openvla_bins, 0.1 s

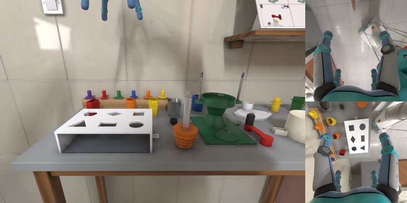R -92 -228 350, 0 95 32, -77 20 -61, 126, tips 0 -73 123, 72 0 123, 0 72 123, -72 0 123. L -311 -92 34, 0 95 32, 77 -20 61, 126, tips 0 73 123, 73 0 123, 0 -73 123, -73 0 123. Base. Head -40 18. Camera 252, 0 -95 -32

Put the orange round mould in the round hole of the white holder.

129 128 128 128 128 128 255 128 128 128 128 128 128 128 128 128 128 128 128 128 128 128 128 128 128 255 128 128 128 128 128 128 128 128 128 128 128 128 150 129 124 128 128
